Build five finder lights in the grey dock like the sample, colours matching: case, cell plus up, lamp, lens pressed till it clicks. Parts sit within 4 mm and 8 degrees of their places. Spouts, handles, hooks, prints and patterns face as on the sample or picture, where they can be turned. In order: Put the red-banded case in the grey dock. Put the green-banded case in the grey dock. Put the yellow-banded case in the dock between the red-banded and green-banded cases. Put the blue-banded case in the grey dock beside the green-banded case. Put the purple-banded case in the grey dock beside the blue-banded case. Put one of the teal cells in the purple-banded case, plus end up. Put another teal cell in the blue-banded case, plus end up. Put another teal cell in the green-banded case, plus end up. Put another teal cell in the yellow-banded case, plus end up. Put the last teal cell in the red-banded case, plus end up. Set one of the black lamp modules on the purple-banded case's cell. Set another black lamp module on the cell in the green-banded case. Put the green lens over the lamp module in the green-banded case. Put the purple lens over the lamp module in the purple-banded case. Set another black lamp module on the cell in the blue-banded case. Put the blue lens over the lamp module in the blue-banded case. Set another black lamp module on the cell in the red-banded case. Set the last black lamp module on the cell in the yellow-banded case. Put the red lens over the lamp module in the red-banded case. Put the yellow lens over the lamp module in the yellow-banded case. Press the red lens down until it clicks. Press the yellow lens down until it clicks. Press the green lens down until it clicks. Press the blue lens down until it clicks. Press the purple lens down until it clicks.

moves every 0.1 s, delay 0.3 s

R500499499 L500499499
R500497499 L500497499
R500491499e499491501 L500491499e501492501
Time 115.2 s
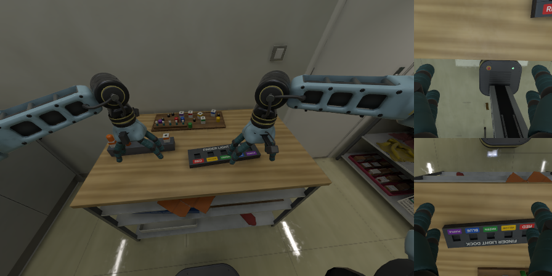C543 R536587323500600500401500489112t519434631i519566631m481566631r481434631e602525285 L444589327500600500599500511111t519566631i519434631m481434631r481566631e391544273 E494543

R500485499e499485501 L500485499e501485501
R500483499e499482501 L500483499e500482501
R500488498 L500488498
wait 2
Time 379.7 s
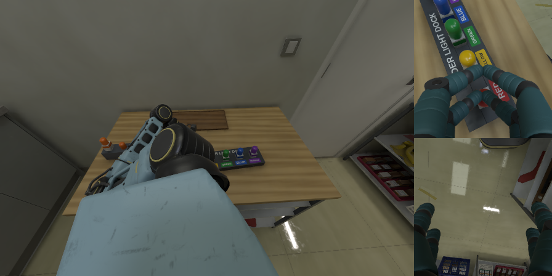C547 R599585211500600500472500596112t519434631i519566631m481566631r481434631e574524139 L491622345561577482472500404000t519506631i519493631m481493631r481506630e435594282 E574547

L534507504
L522513503
L509513501500499500500
L503511500
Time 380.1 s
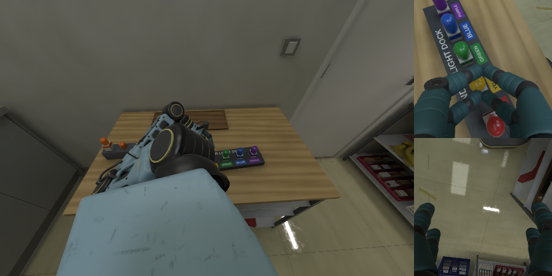C547 R599585211500600500472500596112t519434631i519566631m481566631r481434631e573524140 L504620347561577482471500404000t519506631i519493631m481493631r481506631e436596290 E574547

L500508499
L500509499m500503498
L500511499
L500513500i500503498
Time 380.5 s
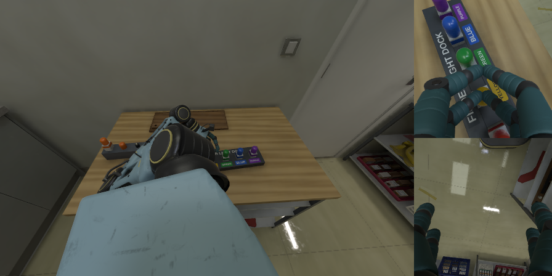C547 R599585211500600500472500596112t519434631i519566631m481566631r481434631e573524140 L508624347561577482472500404000t519506631i519493631m481493631r481505630e438598292 E574547

Lt500498499
L500512501r500498500
hold
hold
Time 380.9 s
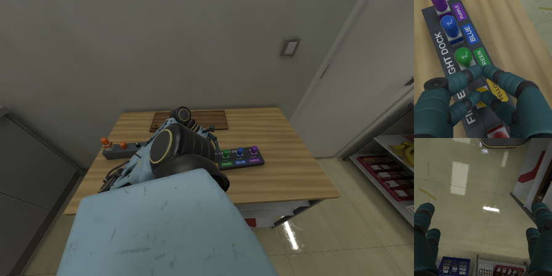C547 R599585211500600500472500596112t519434631i519566631m481566631r481434631e574524141 L508625348562577483472501404000t519506631i519493631m481491630r481504629e438598292 E574547

L499505502
L499498502
L501490502
L505484502
L518483503
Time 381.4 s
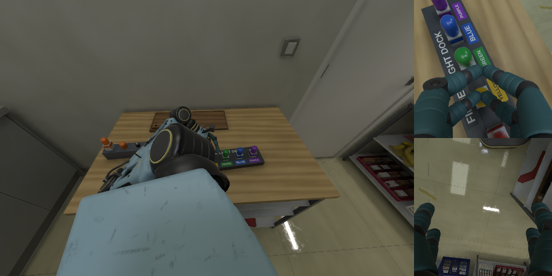C547 R599585212500600500472500596112t519434631i519566631m481566631r481434631e574524141 L508625348561577483472501404000t519506631i519493630m481491630r481504629e438598293 E574547

L531488504
L542495506
L543500507
L534507505
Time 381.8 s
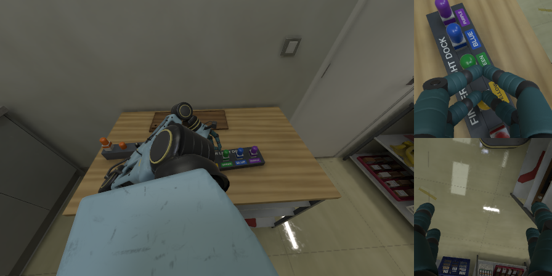C547 R600585211500600500472500596112t519434631i519566631m481566631r481434631e574524140 L511620348561577482472500404000t519506631i519493630m481492630r481505630e438598294 E574547

L521513503
L509513501
L503510499
L500508499
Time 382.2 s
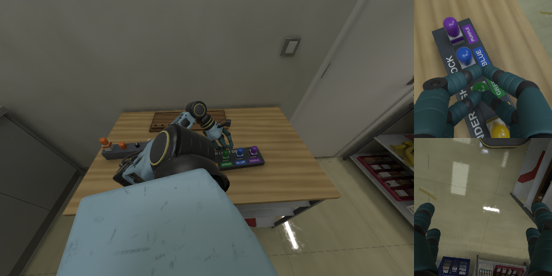C547 R599585211500600500472500596112t519434631i519566631m481566631r481434631e573524139 L524621350561577482472499404000t519506631i519493630m481492630r481505630e442600304 E574547

L500509499m500504499
L500511499
L501513500
hold
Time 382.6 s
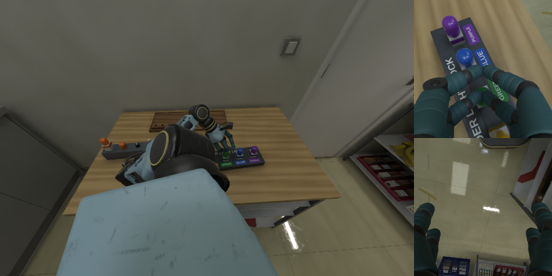C547 R599585211500600500472500596112t519434631i519566631m481566631r481434631e573524140 L526624350561577482472500404000t519506631i519493630m481492630r481505630e444601304 E574547

hold
Lr500499500
hold
hold
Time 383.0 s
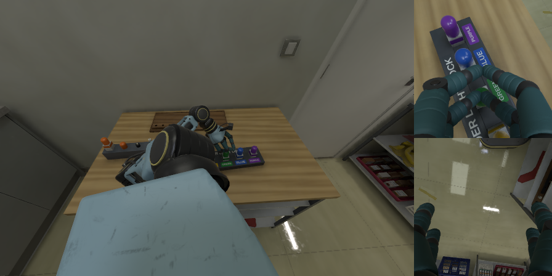C547 R600585212500600500472500596112t519434631i519566631m481566631r481434631e574524141 L526625351562577483472501404000t519506631i519493630m481491630r481504629e444601305 E574547

hold
L499505502m500504499
L499498502
L501490502
L505484502
L517483502
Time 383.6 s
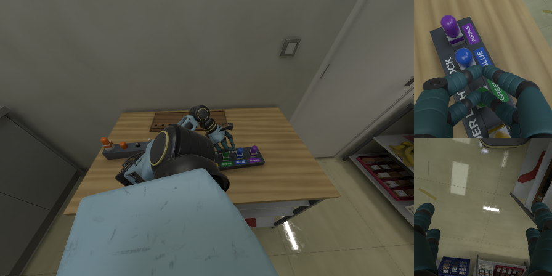C547 R599585212500600500472500596112t519434631i519566631m481566631r481434631e574524141 L526625351561577483472501404000t519506631i519493630m481491630r481504628e444601305 E574547

L530488503
L540495505
L543500507
L533507506
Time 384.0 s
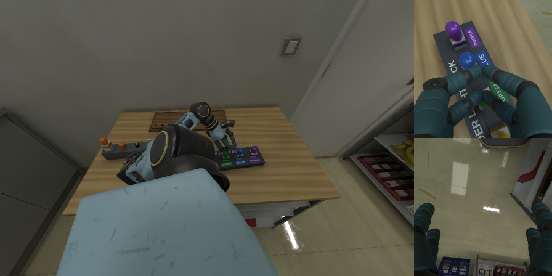C547 R599585211500600500472500596112t519434631i519566631m481566631r481434631e573524139 L528621350561577482472500404000t519506631i519493630m481492630r481505630e444601306 E574547

L521512503m500504499
L509513500
L502510499
L500509499
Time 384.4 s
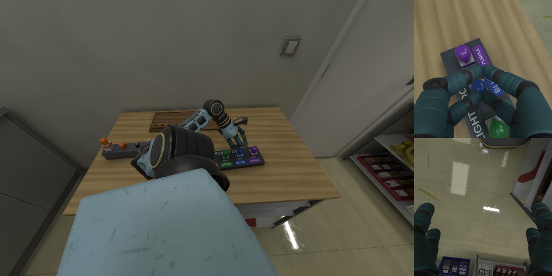C547 R599585211500600500472500596112t519434631i519566631m481566631r481434631e573524140 L541621352561577482472499404000t519506631i519493630m481492630r481505630e451602317 E574547

L500510499
L501512499
L501514500
L501514500
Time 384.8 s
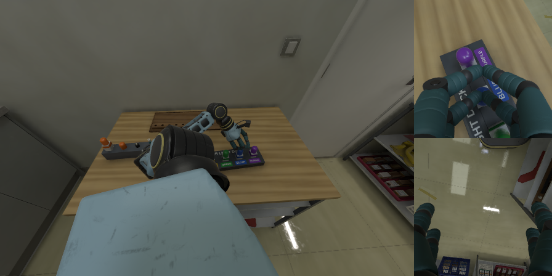C547 R599585211500600500472500596112t519434631i519566631m481566631r481434631e573524140 L544624353561577482472500404000t519506631i519493630m481492630r481505630e452602317 E574547

hold
hold
hold
L500506501t500499499
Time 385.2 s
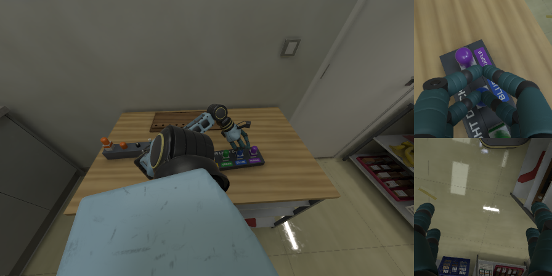C547 R600585211500600500472500596112t519434631i519566631m481566631r481434631e574524141 L544625354562577483472501404000t519506631i519493630m481491630r481505629e453603318 E574547

L499498502
L501490502
L506484502t500498499
L518483502
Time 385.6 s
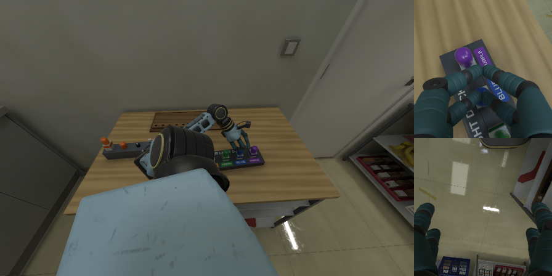C547 R600585211500600500472500596112t519434631i519566631m481566631r481434631e574524141 L544625353561577483472501404000t519506631i519493630m481491630r481504629e453603318 E574547

L531488503r500497499
L540495505
L543500506
L533507506
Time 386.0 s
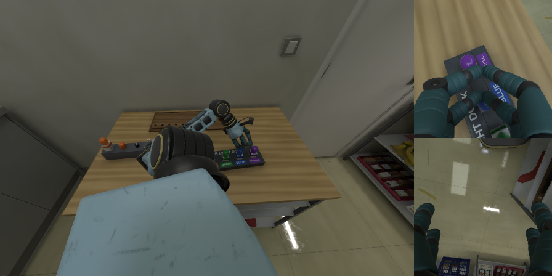C547 R599585211500600500472500596112t519434631i519566631m481566631r481434631e573524140 L547621353561577482472500404000t519506630i519493630m481492630r481506630e454602319 E574547

L521512503
L509512501
L503510499
L501509499
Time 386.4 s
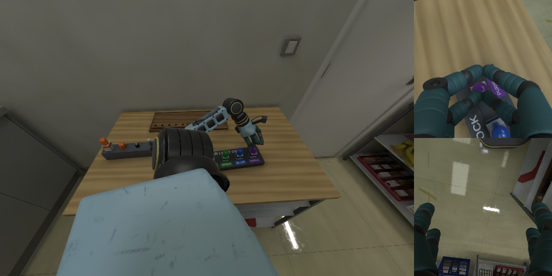C547 R599585211500600500472500596112t519434631i519566631m481566631r481434631e573524139 L560621355561577481472499404000t519506630i519493630m481492630r481505630e462601328 E574547

L500510499
L500513499
L501516500
hold
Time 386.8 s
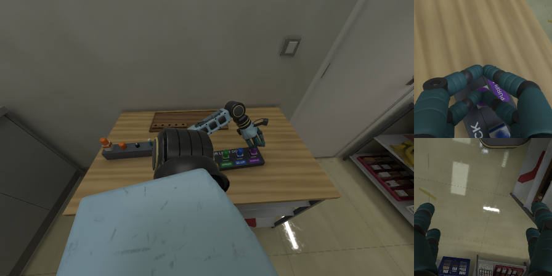C547 R599585211500600500472500596112t519434631i519566631m481566631r481434631e573524140 L562624356562577482472500404000t519506630i519493630m481492631r481505629e464602329 E574547

hold
L501515501
hold
hold
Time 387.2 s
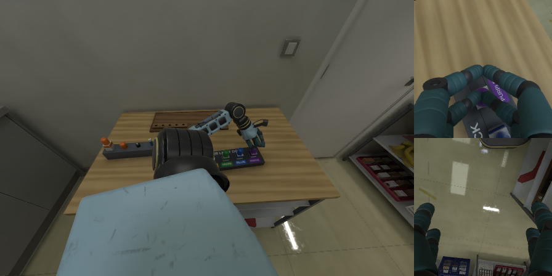C547 R600585212500600500472500596112t519434631i519566631m481566631r481434631e574524141 L563625357562577483472501404000t519506630i519493630m481491630r481505629e465602330 E574547

L499505501t500501500i500501499m500502500r500500501
L499495501t500511501i500490501m500492501r500511503
L499485502t500521501i500478501m500480501r500523503e498495506
L498474501t500524500i500475501m500477501r500526502
L492459501i500482500
L487450501t500507500i500491500
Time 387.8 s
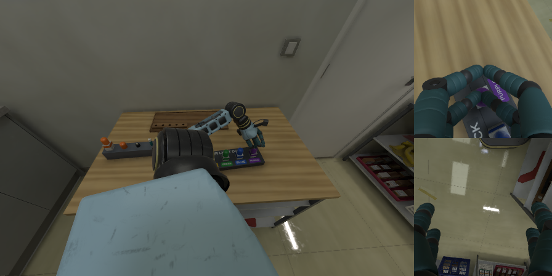C547 R599585211500600500472500596112t519434631i519566631m481566631r481434631e574524141 L562625356561577483472500404001t519509631i519492630m481491630r481506629e464602329 E574547

L481446503i500497500m500497500
L478448506r500501500
L478457506i500501500
L482467505t500499500
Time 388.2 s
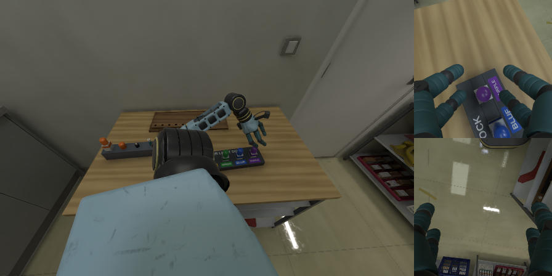C547 R599585211500600500472500596112t519434631i519566631m481566631r481434631e573524139 L560613356561577482472500404047t519532631i519469631m481469631r481530631e464599332 E574547

L488480502
L494489500m500501500r500499500
hold
hold
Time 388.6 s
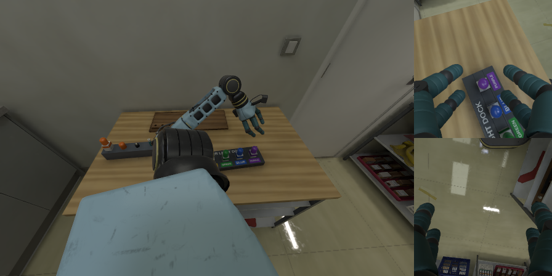C547 R599585211500600500472500596112t519434631i519566631m481566631r481434631e573524139 L553598358562577482472500404047t519532631i519468631m481469631r481531631e463596334 E574547

hold
hold
hold
hold
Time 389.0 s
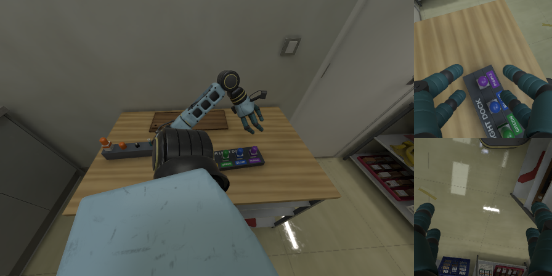C547 R599585211500600500472500596112t519434631i519566631m481566631r481434631e573524139 L552596358561577482472500404046t519531631i519469631m481469631r481531631e463595335 E574547

hold
L498500498
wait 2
L499499499
hold
L500501499t500495500i500505500m500505500r500495500
L500510499
L499523499t500494500i500506500m500505500r500495500
L499537499t500494500i500506500m500505500r500494500
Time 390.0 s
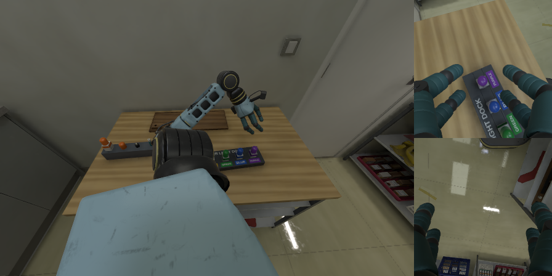C547 R599585211500600500472500596112t519434631i519566631m481566631r481434631e573524139 L552596358561577482472500404046t519531631i519469631m481469631r481531631e463595335 E574547

L498548499t500494500i500506500m500505500r500494500
L494551498t500494500i500506500m500505500r500494500
L486548496t500494500i500506500m500505500r500494500
L471533493t500494500i500506500m500505500r500494500
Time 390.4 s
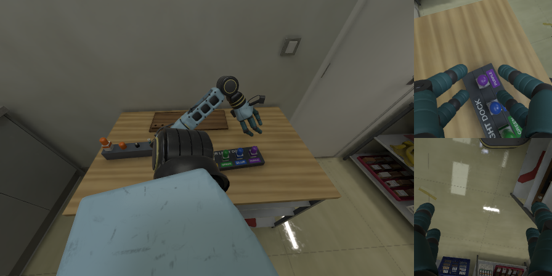C547 R599585211500600500472500596112t519434631i519566631m481566631r481434631e573524139 L552602358561577482472500404033t519524631i519475631m481475631r481525631e462597332 E574547

L457517490t500494500i500506500m500505500r500494500
L447505488t500494500i500506500m500505500r500494500
L443501487t500494500i500506500m500505500r500494500
L442500486t500494500i500506500m500505500r500494500
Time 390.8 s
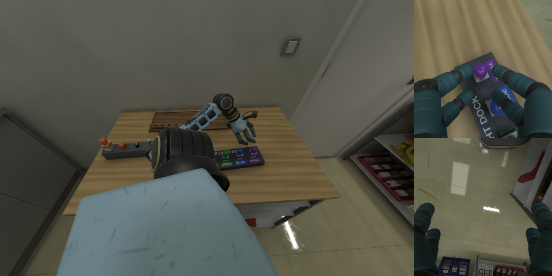C547 R599585211500600500472500596112t519434631i519566631m481566631r481434631e573524139 L548618357562577482472500404019t519517631i519482631m481480631r481518631e457602323 E574547

L442499486t500494500i500506500m500505500r500494500e472492460
L442499486t500494500i500506500m500505500r500494500
L442499487i500506500m500505500r500494500
L442499487m500505500
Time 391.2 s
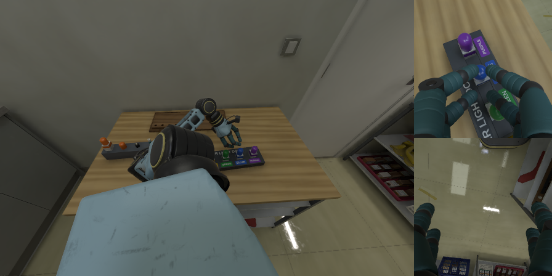C547 R599585211500600500472500596112t519434631i519566631m481566631r481434631e573524140 L531620354562577482472500404005t519510631i519488631m481486631r481511631e448603310 E574547

L442499487i500504499m500505500
L442499486t500497499i500505498m500502499r500497499
L444500487t500497498i500506497m500503498r500496498
L455506489
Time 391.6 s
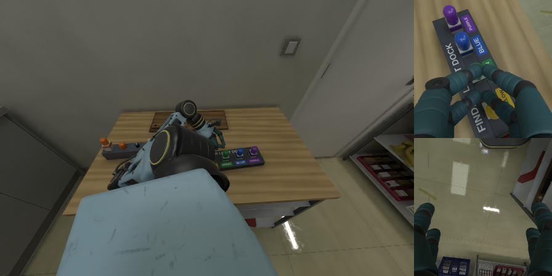C547 R599585211500600500472500596112t519434631i519566631m481566631r481434631e574524140 L512620350562577483473500404000t519506632i519492632m481491631r481506632e440600296 E574547

L469512492t500496498r500496498
L484512496t500495498i500508497m500505498r500494497
hold
L498503500
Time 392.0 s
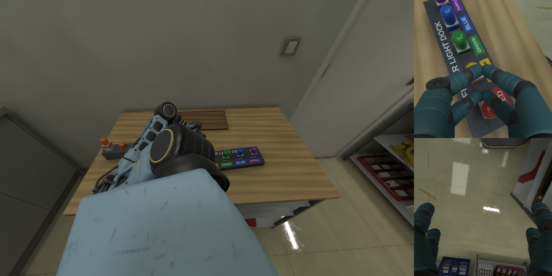C547 R599585211500600500472500596112t519434631i519566631m481566631r481434631e574524140 L494620346562577483472500404000t519506632i519493632m481492631r481505631e436596285 E574547

Lt500496498i500507497
hold
hold
L500501499i500506497r500495498
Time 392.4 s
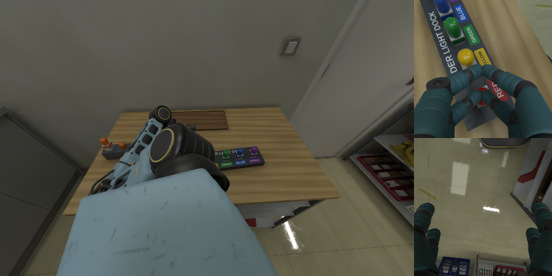C547 R599585211500600500472500596112t519434631i519566631m481566631r481434631e574524140 L490623345562577482472500404000t519505632i519493632m481492631r481504631e436595282 E574547

L500504499t500496498
L500506499t500497498
L500508500
L500510500
L501512500i500505497m500505498r500496498
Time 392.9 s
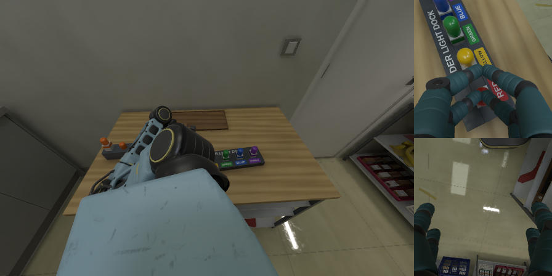C547 R599585211500600500472500596112t519434631i519566631m481566631r481434631e574524140 L490624344561577482472500404000t519506631i519493632m481492631r481504631e436596282 E574547

L501512501m500505498
Lm500505498r500497499
L500512502t500497499
Li500505498m500505499
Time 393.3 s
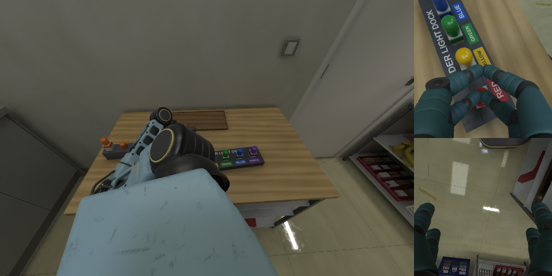C547 R599585212500600500472500596112t519434631i519566631m481566631r481434631e574524141 L490625345561577483472501404000t519506631i519494631m481491631r481503630e436596283 E574547

Lt500498499
Lm500505499
L500507502t500500499i500502498m500502499r500501500
L499499502t500511500i500490500m500492501r500512502
L499490502t500523501i500477501m500481502r500525503
L499480501t500524501i500475501m500478502r500528503
L499467500t500516500m500484500r500521501
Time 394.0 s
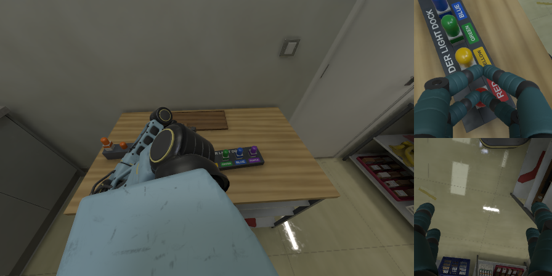C547 R599585212500600500472500596112t519434631i519566631m481566631r481434631e574524142 L490625345561577483472501404000t519507631i519493631m481491630r481503629e436596283 E574547

L499457498i500491499r500510499
L499450498t500501499i500497499
L500446499m500499500
L500451500i500501500
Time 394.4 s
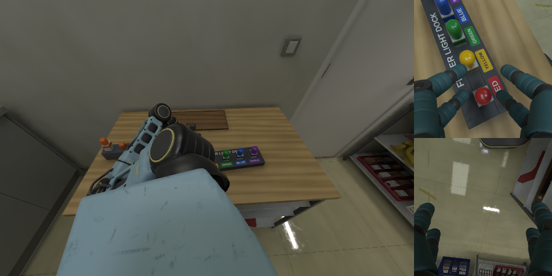C547 R599585211500600500472500596112t519434631i519566631m481566631r481434631e574524139 L490620344561577482472500404043t519530632i519471632m481472632r481528632e435594283 E574547

L500459500
L500472499r500499500
L500484499t500499500i500501500m500501500
hold
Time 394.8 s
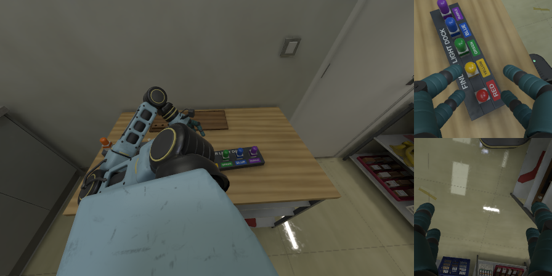C547 R599585211500600500472500596112t519434631i519566631m481566631r481434631e574524140 L490603345561577482472500404047t519531631i519468631m481469631r481531631e432590288 E574547

hold
hold
hold
hold
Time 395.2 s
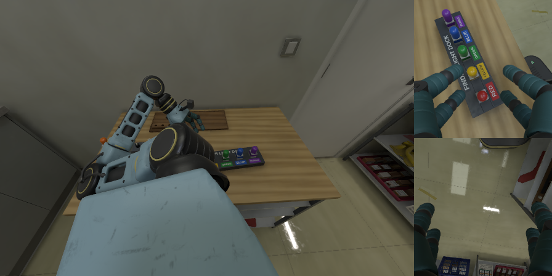C547 R599585211500600500472500596112t519434631i519566631m481566631r481434631e574524140 L490596344561577482472500404045t519531631i519469631m481469631r481531631e431588291 E574547

hold
hold
hold
hold
